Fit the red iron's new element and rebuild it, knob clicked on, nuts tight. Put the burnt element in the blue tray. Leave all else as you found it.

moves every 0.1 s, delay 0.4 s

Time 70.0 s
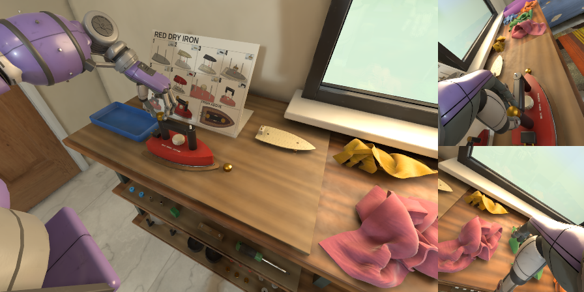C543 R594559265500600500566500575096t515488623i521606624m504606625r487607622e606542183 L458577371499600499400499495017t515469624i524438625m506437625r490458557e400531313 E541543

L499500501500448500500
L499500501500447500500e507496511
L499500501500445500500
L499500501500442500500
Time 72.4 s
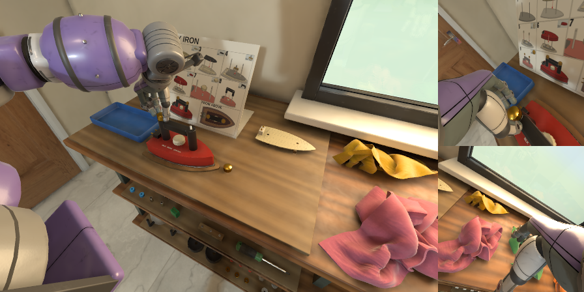C543 R594560265500600500566500575096t515488623i521606624m504606625r487607622e606543183 L458578371500600499563500422032t515478624i524430625m506430625r490459561e408527321 E541543

L500500500501554499500e486501479
L500500501500553499500
L500499501500552498500
L500498501500552498500
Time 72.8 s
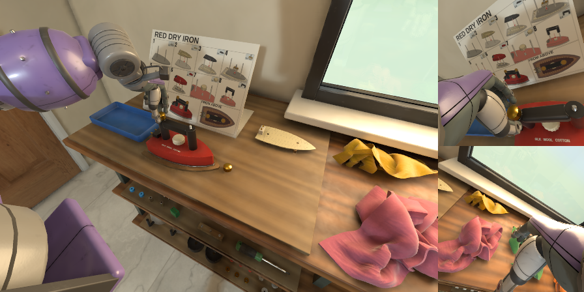C543 R594559265500600500566500575096t515488623i521606624m504606625r487607622e606542183 L458577371499600499485499401033t515477624i524429625m506429625r490460565e394536306 E541543

L500499501500553499500
L500500501499556499500
L501500501499557499500
L501500500500558500500
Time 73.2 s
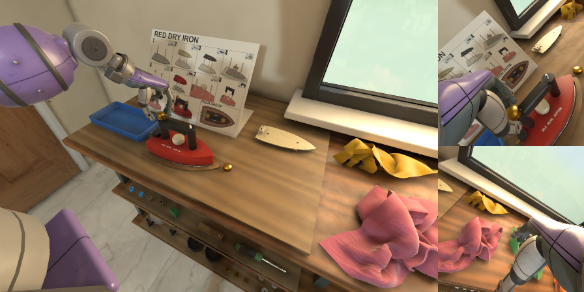C543 R594559265500600500566500575096t515488623i521606624m504606625r487607622e606542184 L458577371499600500422499437033t515477624i524429625m506429626r490460566e391536301 E541543

L501500500500559500500
Re500500499 L500500500500559500500e546483538
L500500500500560500500
L500499500500558501500t500496500i500504500m500505500e548486528
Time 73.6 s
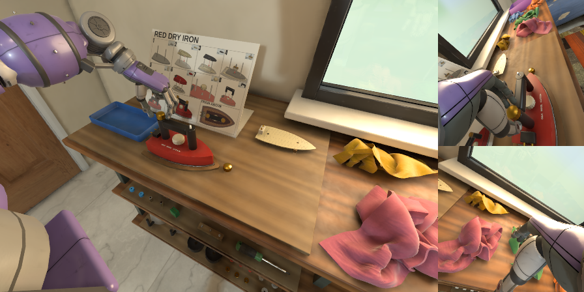C543 R594559265500600500566500575096t515488623i521606624m504606625r487607622e606542184 L458577371500600500401500511033t515477624i524429625m506429626r490460566e398532311 E541543

L500501499500558502500t500495500m500506500
L500500500500550502500i500505500m500506500
L500500500500528501500t500496500i500505500m500506500
L500500500500507501500t500496500i500505500m500506500
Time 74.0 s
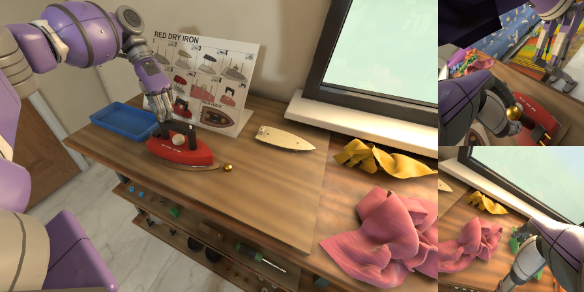C543 R594559265500600500566500575096t515488623i521606624m504606625r487607622e606542184 L458577371502600500441501581033t515477624i524429625m506429626r490460566e416526326 E541543

Lt500499500i500505500m500506500
Lt500501500i500505500m500501499
Li500505500
Lt501494499i500501499m500504498
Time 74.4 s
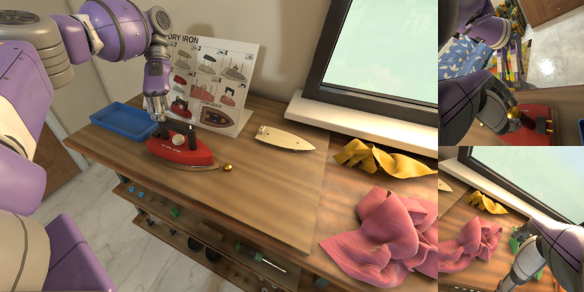C543 R594559265500600500566500575096t515488623i521606624m504606625r487607622e605542184 L458577371501600500492500600021t515473624i524436625m506437626r490460566e428524332 E541543

L499500501500491500500t501487497i499503498m500508498r500499498
Re500499500 L500500501500470500500t501485497i499504498m500509498r500500497e484500493
L500500500500451500500t501486496i499506498m499509497
L499500500500443500500t502486496i499507498m499510496r500500497
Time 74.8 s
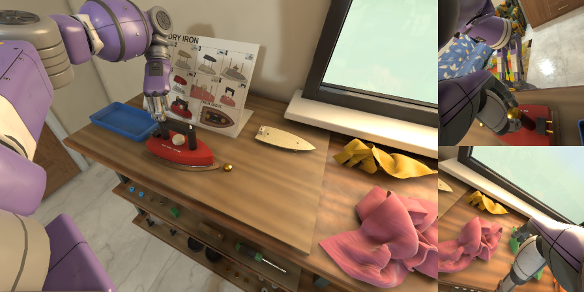C543 R594559265500600500566500575096t515488623i521606624m504606625r487607622e606542184 L458577371500600500491500600020t515474625i524439626m506438626r490460566e428524332 E541543

L499500500500441500500t502484495m499511495r500500497
L499500501500441500500i498508498
L499500500500441499500r500500497
L499500500501440499500t502484495e460519459
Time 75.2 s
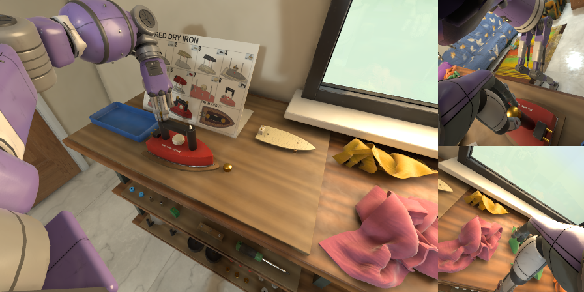C543 R594559265500600500566500575096t515488623i521606624m504606625r487607622e606542183 L458577371500600500447500585017t514471624i524439625m506439626r490460563e422524329 E541543

L499500500501440499500
L499500500501442499500r500499498e473519464
L499500500500444499500
L499500500500446499500
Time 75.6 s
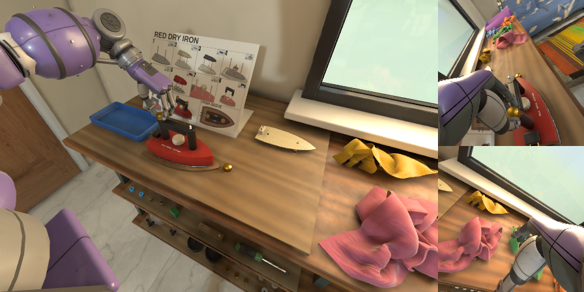C543 R594559265500600500566500575096t515488623i521606624m504606625r487607622e606542183 L458577371499600500402499519016t515470624i524439625m506439626r490460559e404529317 E541543

L499500500501447500500r500499499e493502488
L499500500501448500500
L499500500500447500500
L499500500500445500500i498509497r500499499
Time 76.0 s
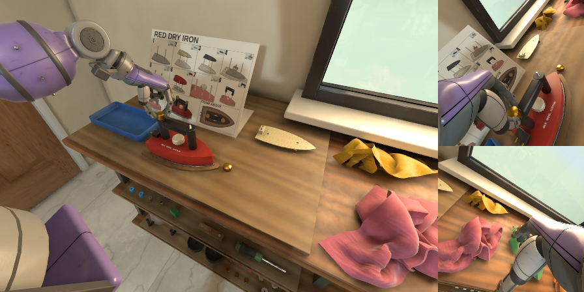C543 R594559265500600500566500575096t515488623i521606624m504606625r487607622e606542183 L458576371499600499418499442016t515470624i524439626m506439626r490459557e392536303 E541543

L499500500500443500500
L499500500501441501500
L499500500500441501500
L499500500500441501500e540486540
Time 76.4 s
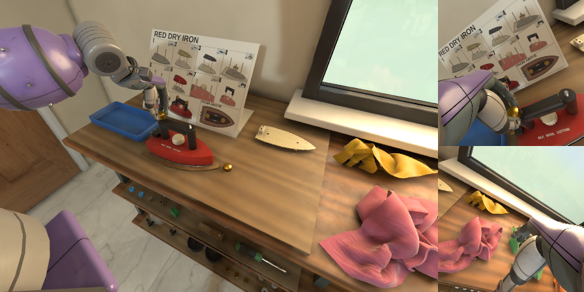C543 R594559265500600500566500575096t515488623i521606624m504606625r487607622e606542184 L458576371500600499478499402016t515470624i524438626m506439626r490458556e391535302 E541543

L499500500500441501500
Re500498499 L500500499500447501500e538486528
Re500500501 L500501499500452500500t500483495i499508497m500509497e534481521
L500500499500459500500t500486496i499506497m500507497e528476514
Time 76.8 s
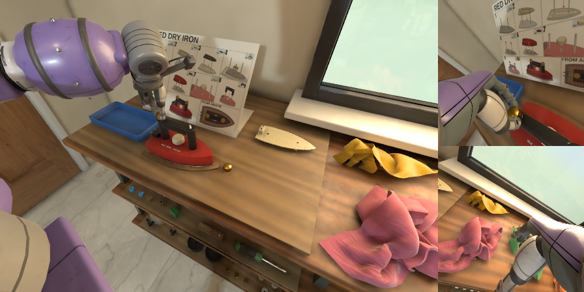C543 R594559265500600500566500575096t515488623i521606624m504606625r487607622e606542184 L458576371501600500557499418016t516471624i523439625m506440626r490457556e402530315 E541543

L500499500500474500500t500495499i500502499m500503499
L500500500500491500500t501500500i500499500m499500500
L500500500500500500500t501501500m500499500
L500500500500505500500t501502500i499498501m500499500
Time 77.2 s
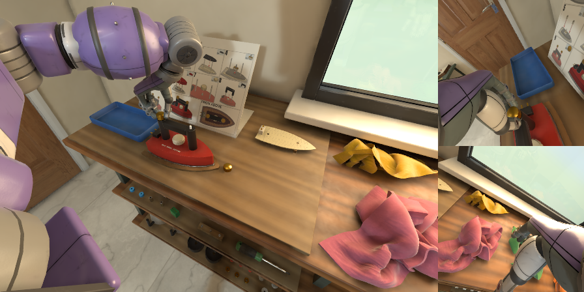C543 R594559265500600500566500575096t515488623i521606624m504606625r487607622e606542183 L458577371501600500597500478016t515471624i523440625m506440626r490457556e418524327 E541543

L500500500500522500500t500502499i499498500m500498499
L500500500500543500500t500505500i500494500m500494499r500500501
L500500500500555500500i500493500m500490499r500501505
L500500500500558500500t500503500i501494500m500493500r500502507
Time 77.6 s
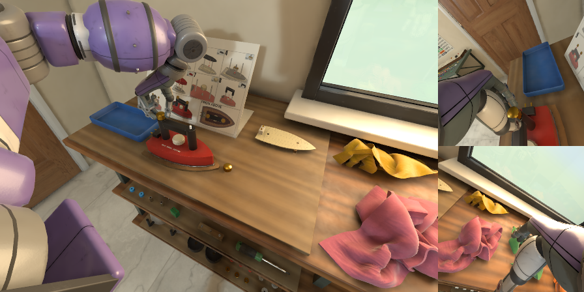C543 R594559265500600500566500575096t515488623i521606624m504606625r487607622e606542183 L458577371500600500600500492020t516473624i524438625m506438626r490457556e422520329 E541543

L500500500500558500500t499500500r500503507
L500500500500559500500r500501505
L499500500500558499500r500500504
L499500500500558499500
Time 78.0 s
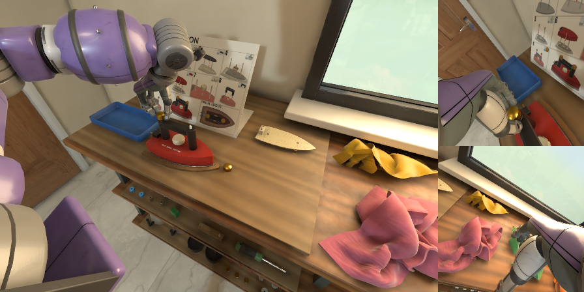C543 R594559265500600500566500575096t515488623i521606624m504606625r487607622e606542183 L458577371500600500578500437031t516477624i523431625m506431625r490458558e412524324 E541543

L499500500501558499500
L500500500500556499500e486502479
L500500501500553499500
L500499501500551498500
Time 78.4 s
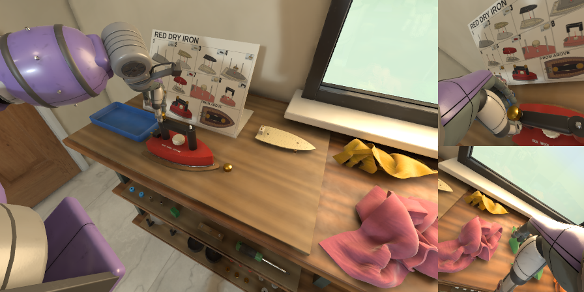C543 R594559265500600500566500575096t515488623i521606624m504606625r487607622e606542183 L458577371499600499505499400033t515477624i524430625m506429625r490459565e397534309 E541543

L500499501500552498500
L500500501499553499500
L500500501499555500500
L501500500500558500500
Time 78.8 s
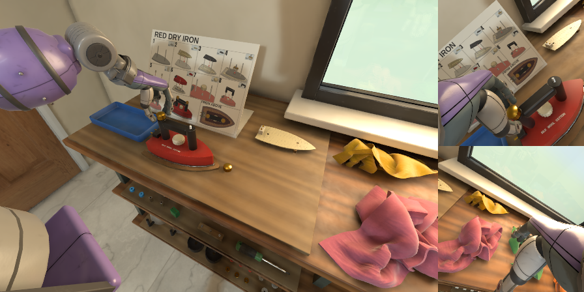C543 R594559265500600500566500575096t515488623i521606624m504606625r487607622e606542183 L458577371498600500433499426033t515477624i524430625m506429625r490459566e391537301 E541543

L501500500500558499500
L501500500499559500500
L500500500499558501500
Re500501500 L500500500500559501500e548484533
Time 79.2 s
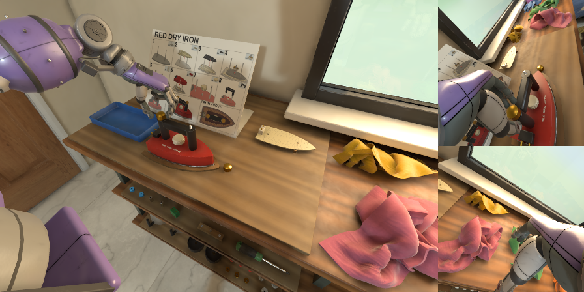C543 R594559265500600500566500575096t515488623i521606624m504606625r487607622e606542183 L458577371499600500400499493033t515477624i524430625m506429625r490459566e396533308 E541543

L500500500500559501500t500496500i500505500m501505500
L500499500500558501500
L500500499499548501500t500496500i500505500m500505500e533493514
L500500500t500496500i500505500m500505500
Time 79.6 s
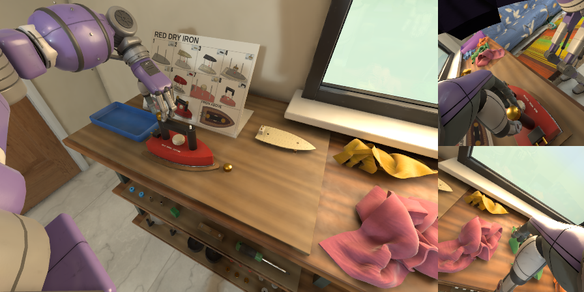C543 R594559265500600500566500575096t515488623i521606624m504606625r487607622e606542183 L458577371501600500427500569033t515477624i524430625m506429625r490459566e411527323 E541543

Lt500496500i500505500m500505500
Lt500496500i500505500m500505500
Lt500501500i500506500m500501500
Lt501494499i499502499m500503499
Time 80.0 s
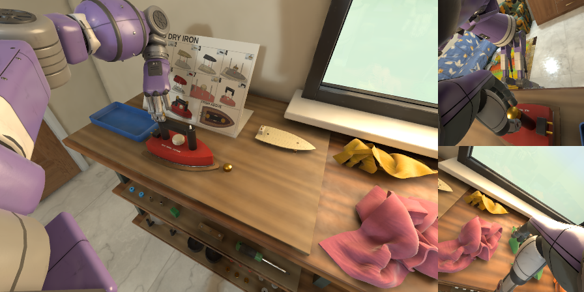C543 R594559265500600500566500575096t515488623i521606624m504606625r487607622e606542183 L458577371501600500490501600024t515473624i524435625m506434625r490459566e427523332 E541543

Lt502487496i499505498m500506497r500500497
L500501500501490500500
L500500500501468500500t502486496i499506498m499507497r500500497
L500500500500450500500t502487497r500500497
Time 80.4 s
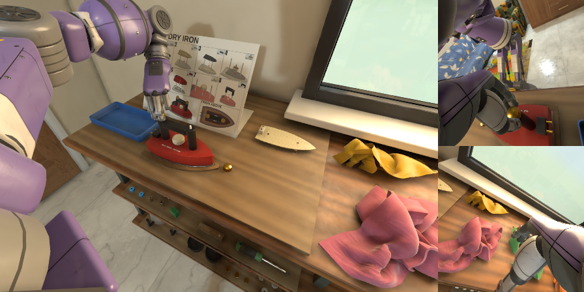C543 R594559265500600500566500575096t515488623i521606624m504606625r487607622e606542184 L458576371500600500491500600020t514473625i524439626m506437626r490459566e429522332 E541543

L499500500499443500500t502486497i498507498r500500497
L499500500500442500500t502484496i498508498m500508497
L500500500500442499500t502483495i498509497m500509497r500500497
L500500500500442499500
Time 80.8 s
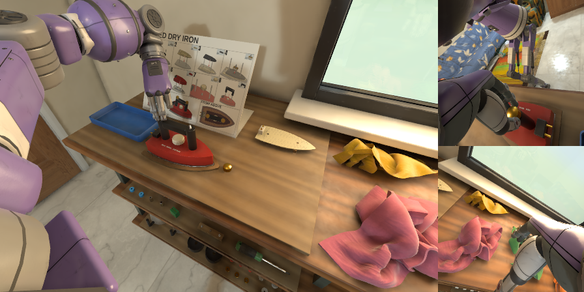C543 R594559265500600500566500575096t515488623i521606624m504606625r487607622e606542183 L458576371500600501463499593017t515471624i524439625m506438625r490459563e425523331 E541543

L499500500500441499500r500499497e461519460
L499500501501442499500
L499500501501442499500e474519464
L499500500501445500500r500499499
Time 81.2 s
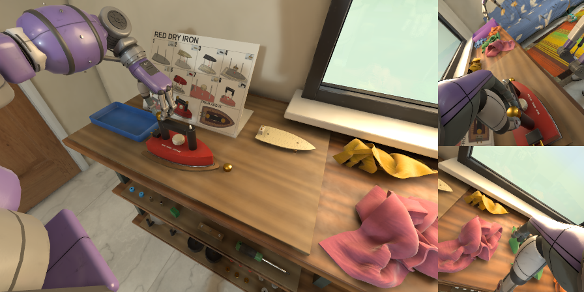C543 R594559265500600500566500575096t515488623i521606624m504606625r487607622e606542183 L458577371499600500407499536017t515470624i524439625m506438625r490459559e408528320 E541543

L500500500501446500500
L499500500501448500500e493503488
L499500500500448500500
L499500501500447500500
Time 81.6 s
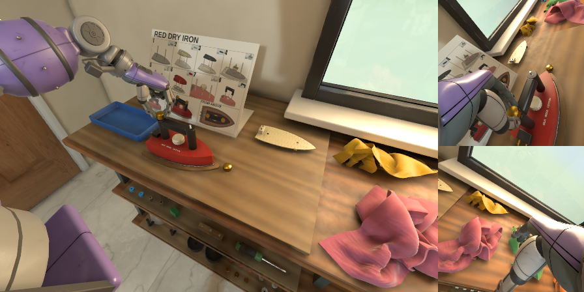C543 R594559265500600500566500575096t515488623i521606624m504606625r487607622e606542184 L458576371499600499410499457017t515470624i524438625m506438626r490458557e394535306 E541543

L499501500501445500500
L499500500501443500500
L499500500500442500500
L499500501500442500500t499484495r499499499
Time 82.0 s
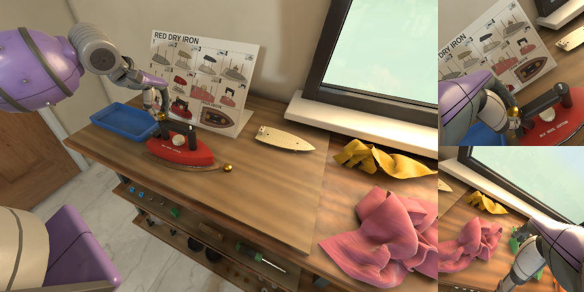C543 R594560265500600500566500575096t515488623i521606624m504606625r487607622e606542183 L458577371500600499462499407017t515470624i524438625m506438626r490457556e391537301 E541543

L499500500500441501500
L499500500500441501500
Re500500501 L500500500499447501500e538487528
Re500500501 L500501499499454500500e533481520
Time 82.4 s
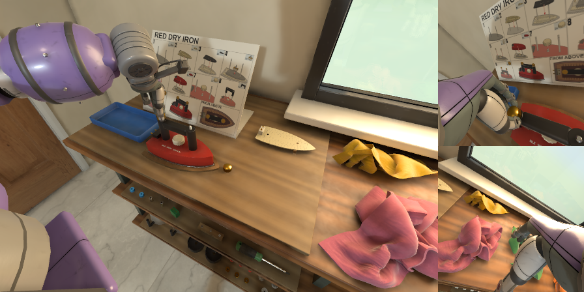C543 R594560265500600500566500575096t515488623i521606624m504606625r487607622e606542183 L458577371501600500541499409017t516470624i524438625m506439625r490457556e399531312 E541543

L499500499500460500500t501487496i499506498m500506497e528477514
L499499499500476501500t500496499i500502499m500502499
L499500500500492501500t500501500i500499500m500499500
Lt500501500i500498500m500499500
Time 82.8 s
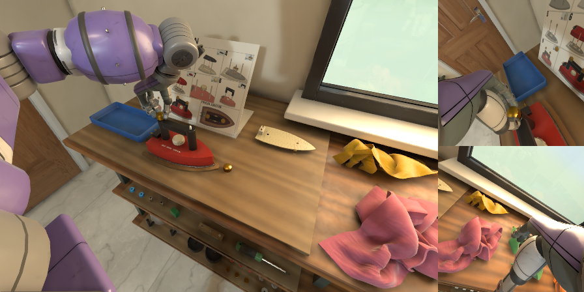C543 R594560265500600500566500575096t515488623i521606624m504606625r487607622e606542183 L458577371500600500594499465017t514471624i524439625m506439625r489457555e415526325 E541543

L500500499500506500500t500501500i500498500m500498500
L500500500500525500500t500501500i500497500m500497500
L500500500500545499500t500505500i500494500m500493500r500501502
L500500500500555499500i500493500m500493500r501502505
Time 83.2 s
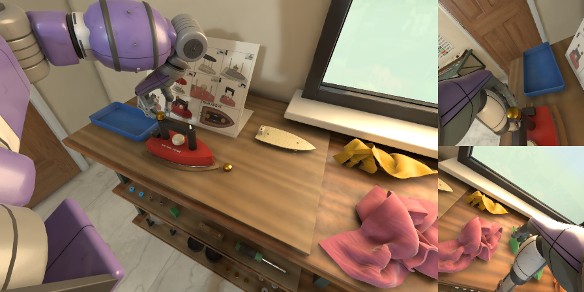C543 R594559265500600500566500575096t515488623i521606624m504606625r487607622e606542183 L458576371500600500600500493020t514473624i524438625m506438625r489456555e422520329 E541543

L500500500500557500500r501503506
L500500500501558500500t501500500r501502507
L500500500501558499500r500501505
L500500500500559499500r500500504
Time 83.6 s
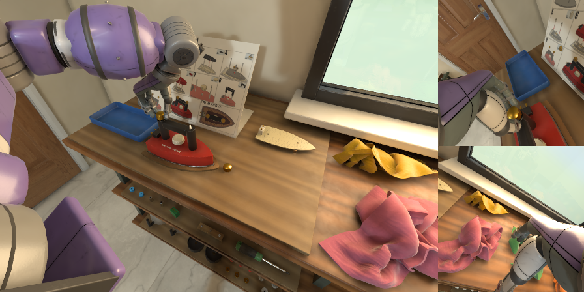C543 R594559265500600500566500575096t515488623i521606624m504606625r487607622e606542183 L458577371500600499587500452027t514476625i524434625m506433625r489457556e416522326 E541543

L500499500500558499500
L500499500501557499500
L499500500501556499500e487500480
L499500501500554499500
